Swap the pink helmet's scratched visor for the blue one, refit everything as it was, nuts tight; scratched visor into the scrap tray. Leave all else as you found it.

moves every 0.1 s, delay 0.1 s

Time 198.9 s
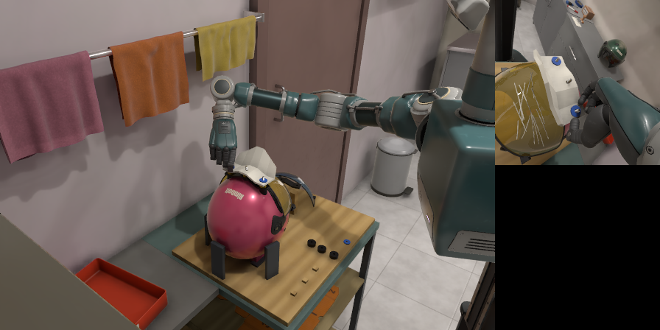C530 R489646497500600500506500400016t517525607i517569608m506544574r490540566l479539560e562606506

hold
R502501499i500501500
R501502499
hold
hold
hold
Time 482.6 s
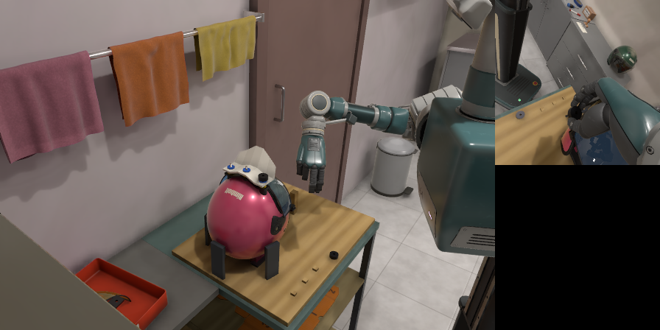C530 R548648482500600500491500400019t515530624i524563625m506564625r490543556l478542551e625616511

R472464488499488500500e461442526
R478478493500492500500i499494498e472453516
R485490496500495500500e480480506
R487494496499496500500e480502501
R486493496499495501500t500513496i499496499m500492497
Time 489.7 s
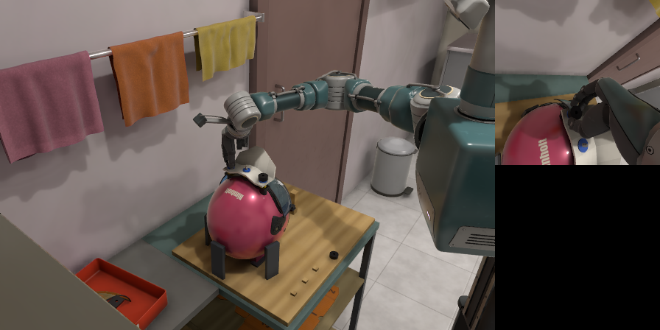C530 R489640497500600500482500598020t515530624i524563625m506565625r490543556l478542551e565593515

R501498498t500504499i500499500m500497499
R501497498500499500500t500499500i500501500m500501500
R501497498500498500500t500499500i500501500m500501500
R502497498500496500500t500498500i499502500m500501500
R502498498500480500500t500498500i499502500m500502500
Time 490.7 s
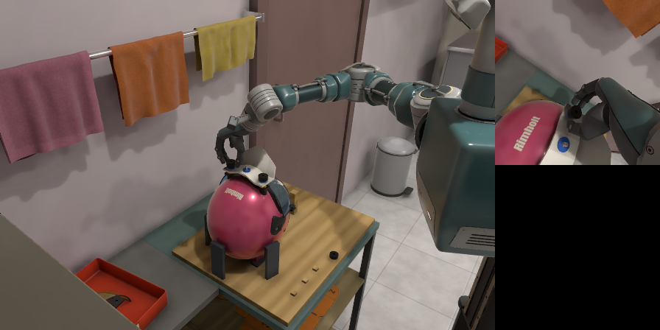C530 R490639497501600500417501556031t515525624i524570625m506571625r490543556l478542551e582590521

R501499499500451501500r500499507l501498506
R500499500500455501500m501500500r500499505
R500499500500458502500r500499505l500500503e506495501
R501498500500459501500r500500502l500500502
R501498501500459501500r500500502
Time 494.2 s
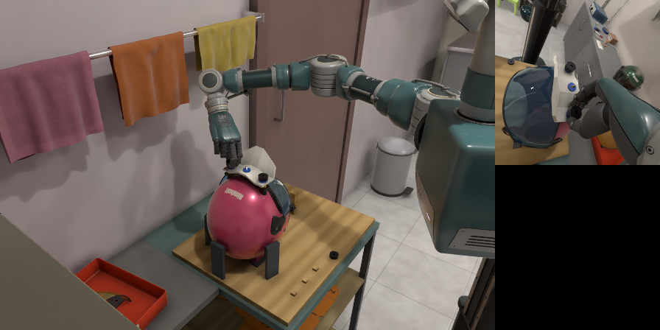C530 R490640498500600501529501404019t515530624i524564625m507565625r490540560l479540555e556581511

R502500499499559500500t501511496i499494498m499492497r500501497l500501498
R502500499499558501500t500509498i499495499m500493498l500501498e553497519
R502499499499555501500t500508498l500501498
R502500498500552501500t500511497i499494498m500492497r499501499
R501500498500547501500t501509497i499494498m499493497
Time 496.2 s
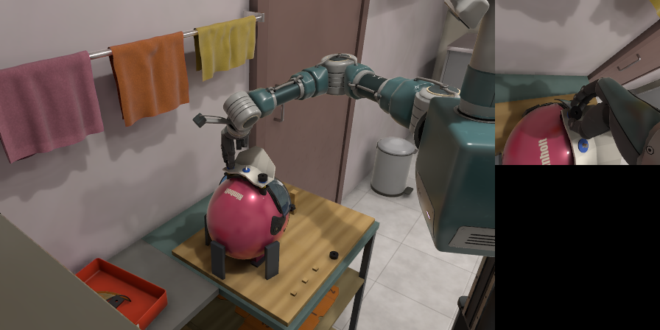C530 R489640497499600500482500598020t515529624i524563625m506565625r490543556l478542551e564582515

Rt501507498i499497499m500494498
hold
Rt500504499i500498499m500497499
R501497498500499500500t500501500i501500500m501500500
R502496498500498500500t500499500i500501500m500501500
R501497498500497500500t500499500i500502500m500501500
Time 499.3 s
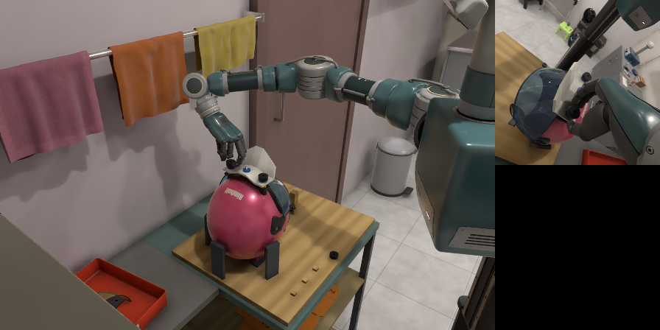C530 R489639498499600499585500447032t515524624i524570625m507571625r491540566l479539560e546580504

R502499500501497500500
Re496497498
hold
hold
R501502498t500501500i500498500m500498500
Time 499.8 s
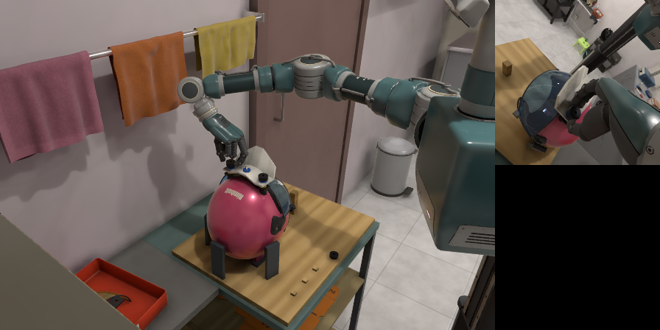C530 R489639498500600500591500459032t515524624i524570625m507571625r491540566l479539560e544579502

R501503499500501500500t500503500i500496500m500496500
R501502499500502500500i500496500m500496500
Rt500503500i500496500m500496500
R502499498500502500500t500503500i499500500m500501500
R501499499500506500500i499498500m499498500
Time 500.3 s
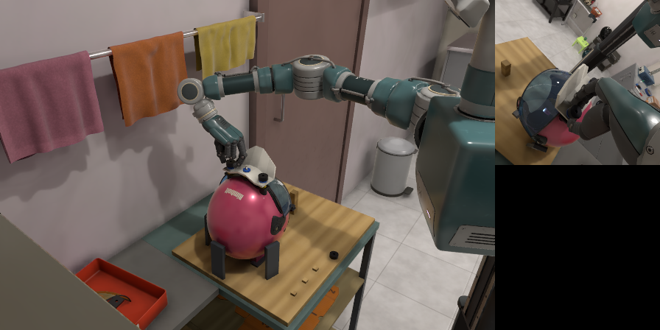C530 R489640498500600500591500458025t515527624i524567625m507568625r491540566l479539560e544579502

R501500499500524500500t501514496i499492498m499492497r500500498l500500498
R502500499500544500500t503526490i498485495m499486494r500500497e519503515
R503500500500555501500t504530487i498484494m499484493l501500497
R503499500500558501500t503526489i498486495m500486494r500500497
R503499499499558500500t503526490m500485495r499500497l501500497e546502527
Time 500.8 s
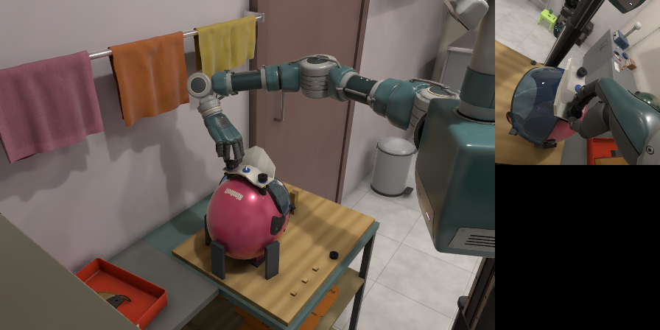C530 R489640498500600500558500419018t515532623i524564625m506566624r491540564l479539557e551581508

R502499498499558500500t503524491i498487496m500486495
R502499498499558501500t503520493i498489497m499488496r500500497l500500498
R502499498500558501500t502517494i498491497m499490496l500500498
R502499498500556501500t502514496i498492498m500491497r500501497l500500498e548495514
R501499498499553501500t501511497i499493499m500493498l500501498
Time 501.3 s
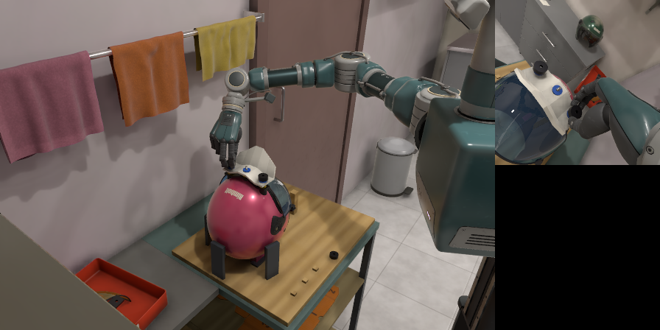C530 R490640498501600501461501408019t515531623i524564625m506566625r490540559l479539554e576581520

R500499498499548501500t501510497i499494499
R501500498500542501500t501509497i499495498m500494498r500501499l500501499
R500500498500539500500t501508498m500495498r500501499l500501499
R500500497500538500500i499495499
R501500497500539500500t501513496i499493498m500493497r499501499l500501499
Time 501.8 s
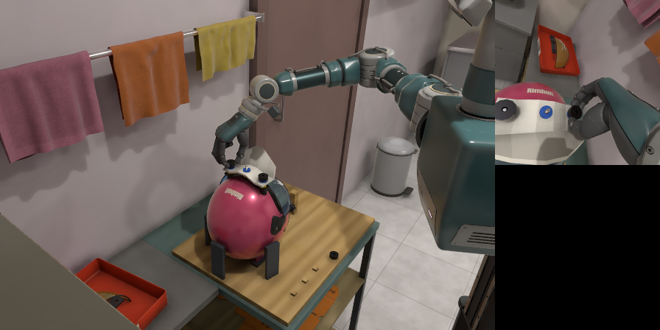C530 R490640497501600500406501465020t515530623i524564625m506566625r490541557l478541551e591579523

R501500497500539500500t502518495i499492498m500491497
R500500497499542500500t502517495r500501499
R500499497500547501500t502516495m499491497
R499500498500551500500t502514496i499493498m499492497
R499500498500555500500t502512496i499494498
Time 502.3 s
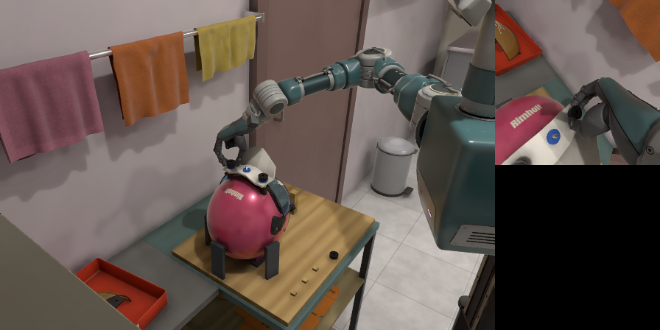C530 R490640497500600500407500537019t515531623i524564625m507566625r490543556l478542551e588579522

R499500498500557500500t502511497m500493498
R499499499500558499500i499495499
R500499499500548499500
R501499499500527499500m500494498
Rt503511497i499496499
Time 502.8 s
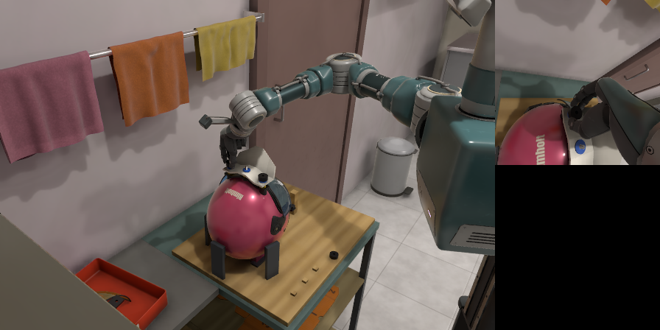C530 R489640497499600500475500597020t514530624i524563625m506565625r490543556l478542551e566582516

Rt502509497m500495498
Rt502505499i499499499m500497499
hold
Rt500503500i500499500m500499500
R501497498500499500500t500501500i500499500m500499500
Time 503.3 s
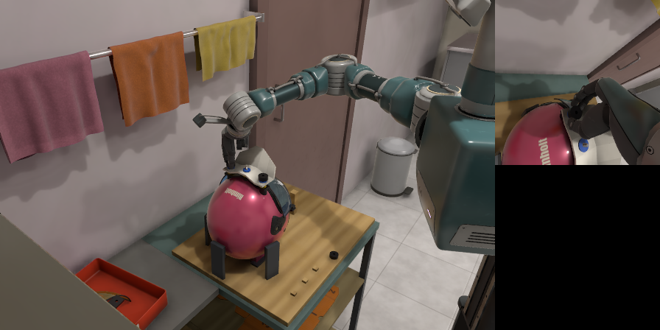C530 R489640497500600500482500598021t515529624i523565625m506566625r490543556l478542551e564582515

R501496498500498500500t500499500i501500500m500501500
R501496498500497500500t500499500i500501500
R501497498500486500500t500498500i500502500m500502500
R501499498500465500500t500497500i500503500m500502500
R503500499501449501500m500503500
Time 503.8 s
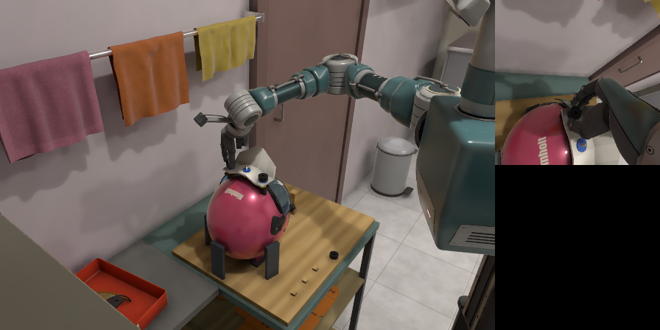C530 R489639496500600500474500597025t515528624i524566625m506568626r490543556l478542551e566581516

R504500499501443501500i500502500m500502499
R503499499501444501500i500502500r500500501l500500501
R501499499500449501500t500499500r500500503l500499503
R501499499500453500500r500499504l501497504
R501500500500456500500t500498500r500498507l500499504
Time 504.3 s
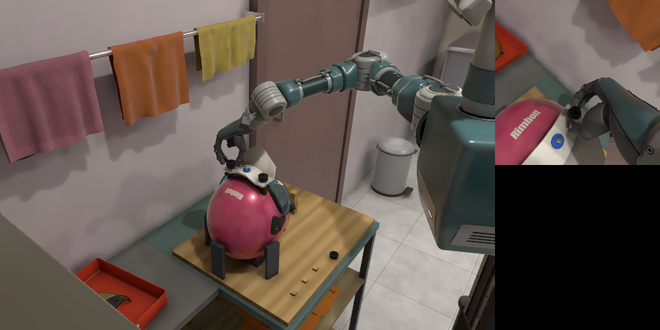C530 R490639497501600500408500538030t515525624i524570625m506571625r490542557l478541552e587581522

R501499500500458501500r500499504l500499502
R501499501500460501500r499501503l500500502
R501499501500461501500r500500502
R501499500500460500500r500499503l501500502
R501499499500458500500
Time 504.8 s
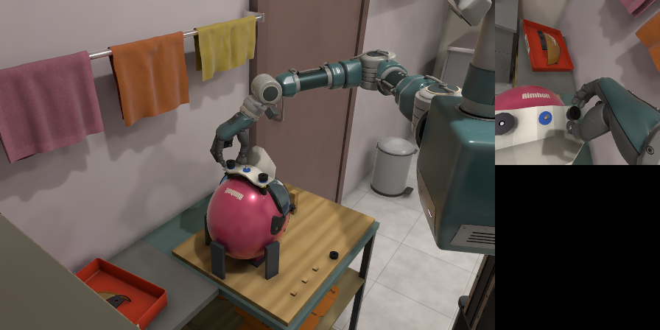C530 R490639497501600500406501466032t515523624i524570625m506571625r490541564l478539556e592581523

R501499499500454500500l500500502e472500496
R501499499500449501500l500500502
R500498499500445501500
R500500498501443500500
R500499499501442500500
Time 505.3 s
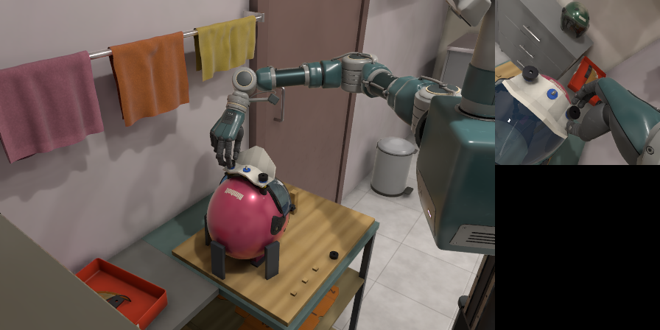C530 R490639498500600500462500407032t515523624i524570625m506571625r490540566l478539559e576583520

R500499498501442500500
R501500498501442500500
R501500498502442500500
R501499499502442500500
R500499499502445499500e469480476
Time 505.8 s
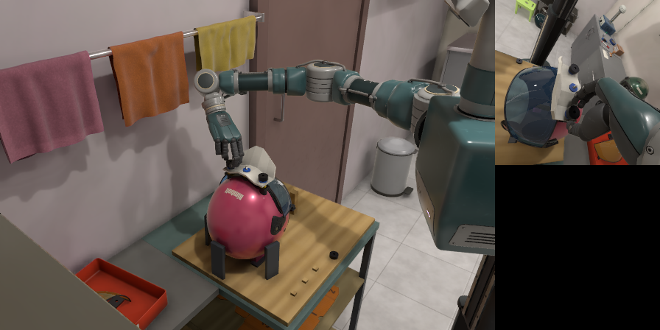C530 R489639498499600499559500419032t515523624i524570625m506571625r490540566l478539559e552585508

R501499499502464499500
hold
hold
hold
hold
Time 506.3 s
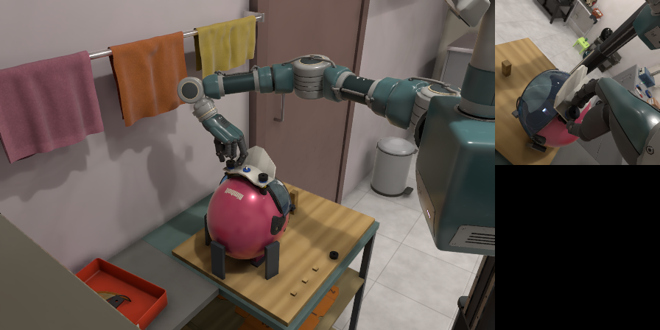C530 R489639498500600500591500459032t515523624i524570625m506571625r490540566l478539559e544579502

R500499498
R501500498t500504500i499495500m500496500
R501502499
R501503499500501500500t500504500i500495500m500496500
Rt500501500i500499499m500499500
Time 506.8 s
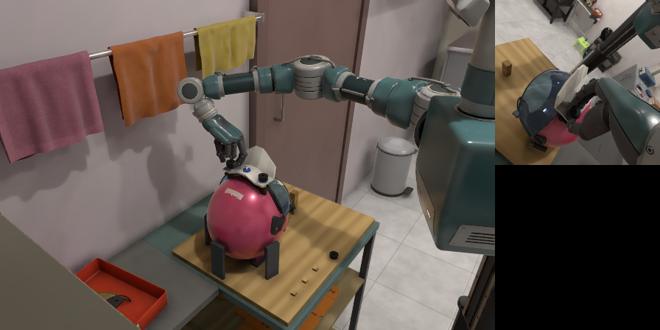C530 R489640498500600500591500459027t515526624i524567626m506568625r490540566l478539559e544580502

R501500499500502500500t501508498i499494498m500496499r500500499l500500499
R501500499t502520494i498489497m499491497r500500497l501500497
R501500499500514501500t503531487i498483494m499485493
R501500499500535501500t503531486i498482493m499485493r500500497l501501497e513501511
R503500499500551500500t504529488i497482494m500485494r500500497
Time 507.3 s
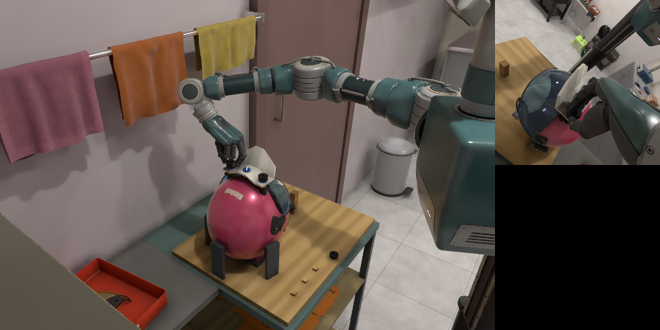C530 R489640498500600500588500452019t515531623i524565625m506566624r490540563l479539557e544580503

R503499500500557500500t504527489i497484495r500500497l500500498
R503499500499558500500t504524491i498486496m500486495r500500497l500500498e544501527
R502500499499559501500t504521492i498488496m500489496l500500498
R502500498499559501500t503517495i498490497m499491497r500501497l500501498
R501500498499558501500t502513496i498491498m499492498l500501498
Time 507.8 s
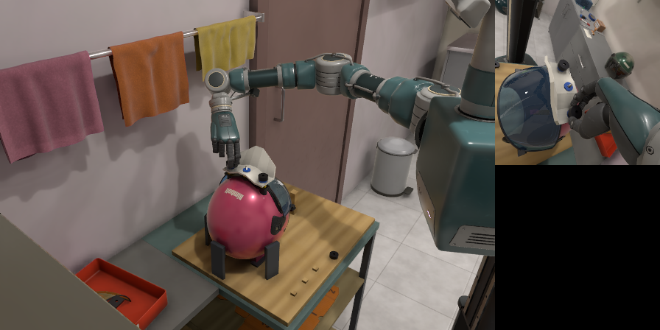C530 R490640498500600501511500401019t515531623i524564625m507566624r490540559l479540553e563581515

R501500499499556500500t502511497i499492498m500494498e550495516
R501500498500554500500t502510497i499493498r499501499l500501499
R501500498500550501500t501508498i499494498m500495498
R501500498500545501500t501509498r500501499
R501500498499541501500t501512497i499493498r500501499
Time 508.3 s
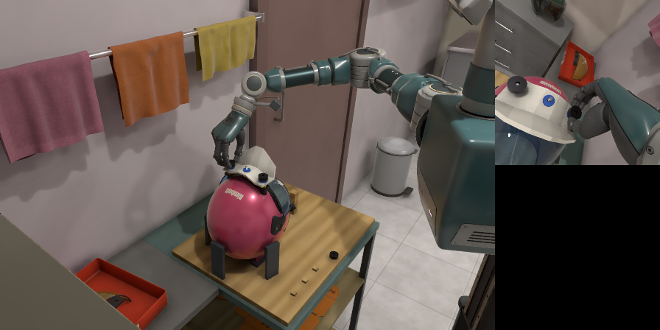C530 R490640497501600501424501435020t516530624i524564625m506565625r490542557l478542551e586579522

R501500498499539500500t501514496i498491498m500493498r500502499
R501500497500538500500t501515496
R500500497500539500500m500492498
R500500498500540500500t502513496m499493498
R500500498500544500500t503512497i499493498m499494498
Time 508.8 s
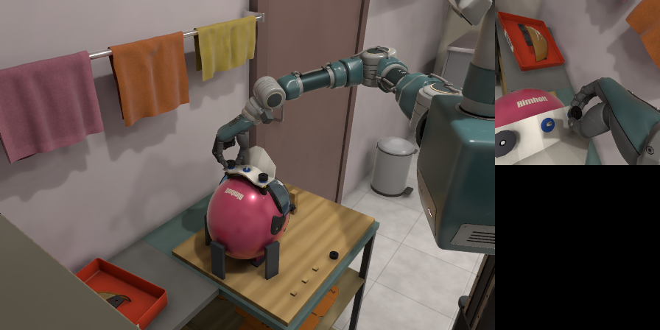C530 R490640497500600500400500498020t514530624i524563625m507566625r490543556l478542551e592579523

R500500498500549500500t503510497i499494498m500495498
R500500498500553500500t502508498i499495498
R499500498500556500500i499495499m500496499
R499500499500558500500t502509498i499494499m500495499
R500500499500556500500t502511497i499493498m500495498
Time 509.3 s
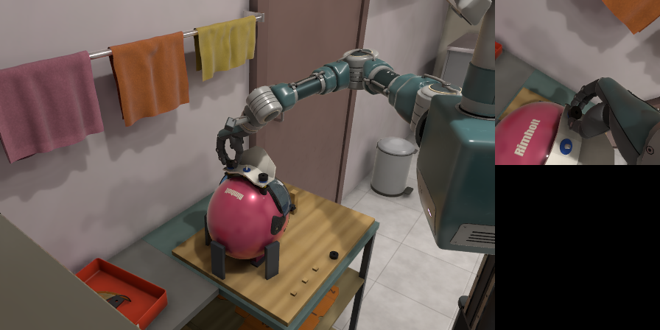C530 R490640497500600500434500575020t515529624i524564625m506566625r490543556l478542551e577580520

R501500498500538499500t502510497i499494498e466494487
R501500498500517499500t502509498i499495499m500496499
Ri499495499
Rt502507499i499496499m500497499
Rm500496498
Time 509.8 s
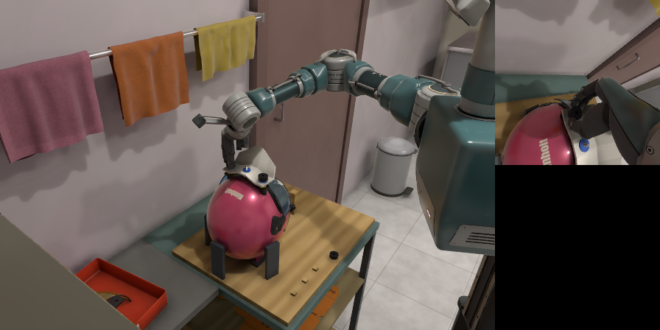C530 R489640497500600501483499599020t515530624i524564626m506566625r490543556l478542551e563579515

Rt501505499i499496499m500497499
R501498498500499500500t500502500i500499500m500499500
R501496498500498500500t500499500i500501500m500501500
R501496498500497500500t500499500i500501500m500501500
R501497498500494500500t500498500i500501500m500502500
